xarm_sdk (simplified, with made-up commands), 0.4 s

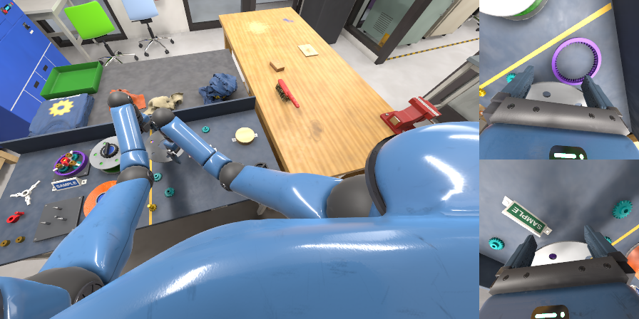R 545 120 117, -2 -1 -100, -75 66 0, 94. L 679 272 121, 2 1 -100, 75 -66 1, 94. Base. Camera 94 -19 763, 46 -14 -88, -29 -96 0
right.set_servo_cartesian([545.0, 120.3, 116.8, 179.8, -1.2, -131.5])
right.set_gripper_position(850)
left.set_servo_cartesian([679.5, 272.2, 121.1, 179.6, -1.1, 48.5])
left.set_gripper_position(850)
base.move(0.0, 0.0, 0.0)

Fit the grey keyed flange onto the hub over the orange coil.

right.set_servo_cartesian([548.0, 124.7, 119.7, 180.3, -0.3, -131.5])
left.set_servo_cartesian([675.1, 268.2, 119.7, 180.1, -0.2, 48.3])
base.move(-9.2, 15.1, 1.4)
